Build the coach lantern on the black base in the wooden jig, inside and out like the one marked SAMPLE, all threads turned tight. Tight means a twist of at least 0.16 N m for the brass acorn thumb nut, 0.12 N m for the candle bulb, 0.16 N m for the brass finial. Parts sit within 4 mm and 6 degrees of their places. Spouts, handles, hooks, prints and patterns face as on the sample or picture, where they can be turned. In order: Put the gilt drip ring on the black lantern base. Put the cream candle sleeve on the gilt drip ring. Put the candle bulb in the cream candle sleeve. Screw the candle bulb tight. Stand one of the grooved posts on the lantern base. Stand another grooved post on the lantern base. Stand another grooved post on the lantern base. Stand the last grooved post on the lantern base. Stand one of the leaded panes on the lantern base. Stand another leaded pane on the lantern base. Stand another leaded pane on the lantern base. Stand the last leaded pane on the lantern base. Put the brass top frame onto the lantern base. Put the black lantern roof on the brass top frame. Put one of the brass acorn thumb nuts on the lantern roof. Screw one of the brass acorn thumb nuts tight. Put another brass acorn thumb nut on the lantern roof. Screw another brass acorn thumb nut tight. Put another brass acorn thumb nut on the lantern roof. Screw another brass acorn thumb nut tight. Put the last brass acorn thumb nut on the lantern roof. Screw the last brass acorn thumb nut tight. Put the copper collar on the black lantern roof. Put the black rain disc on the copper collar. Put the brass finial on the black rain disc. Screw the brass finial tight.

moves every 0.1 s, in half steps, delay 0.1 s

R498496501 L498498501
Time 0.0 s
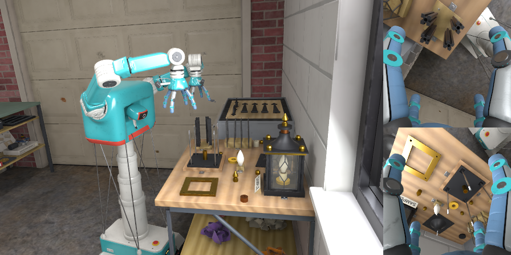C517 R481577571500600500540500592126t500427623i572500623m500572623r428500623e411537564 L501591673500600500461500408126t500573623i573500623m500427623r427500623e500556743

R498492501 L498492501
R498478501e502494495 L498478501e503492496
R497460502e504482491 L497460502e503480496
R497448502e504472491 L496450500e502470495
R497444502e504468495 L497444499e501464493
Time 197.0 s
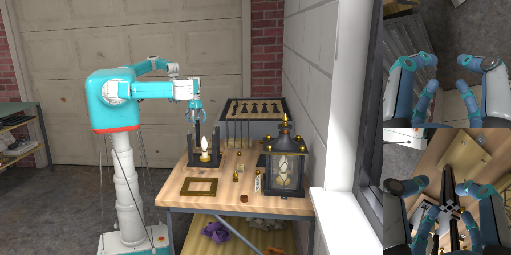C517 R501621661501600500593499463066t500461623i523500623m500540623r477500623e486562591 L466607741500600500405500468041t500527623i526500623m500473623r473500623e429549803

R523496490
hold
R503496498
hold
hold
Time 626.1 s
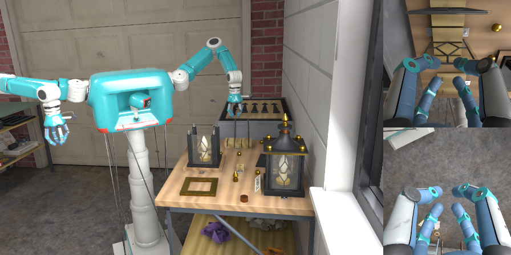C517 R349606558500600500427500432022t500482623i518500624m500518624r483500623e285543591 L554616663500600500554500416028t500521623i521500623m500479623r479500623e533525722

L497524499
L499532498
L499534498
L500528500
L498518501
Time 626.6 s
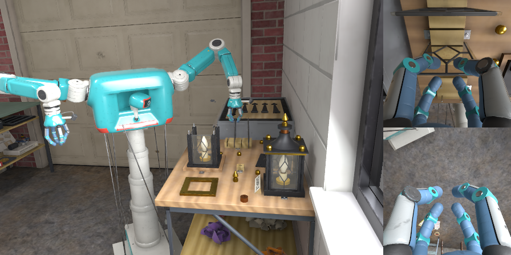C517 R349606558500600500427500432022t500482623i518500624m500518624r483500623e285543591 L554623662500600500554500416028t500521623i521500623m500479623r479500623e537527719

L501508502
hold
hold
hold
Lt500495500i496500500m500505500r506500500
hold
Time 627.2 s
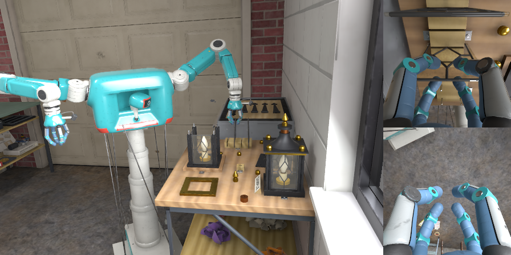C517 R349606558500600500427500432022t500482623i518500624m500518624r483500623e285543591 L554625662500600500554500416028t500521623i521500623m500479623r479500623e538527718

Lt500495500i496500500r506500500
Lt500495500i496500500m500505500r506500500
Lt500495500i496500500m500505500r506500500
Lt500495500i496500500m500505500r506500499
Lt500495500i495500500m500505500r506500499
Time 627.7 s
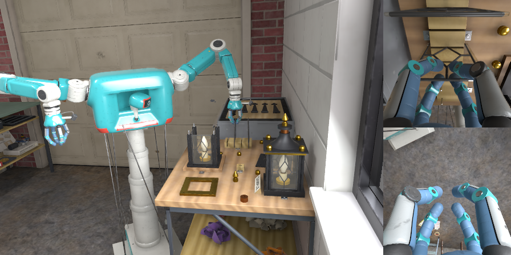C517 R349606558500600500427500432022t500482623i518500624m500518624r483500623e285543591 L554625662500600500554500416012t500512623i515500623m500487623r488500624e538527718

Lt500495500i495500500m500505500r506500500
Lt500500499i495500500m500505500r501500500
Li495500500m500506499r500500499
Lt500498499i498500500m500502499r502500499
Lt500490496i491500495m500510494r513500494
Lt500484492i483500488m500518488r522500487
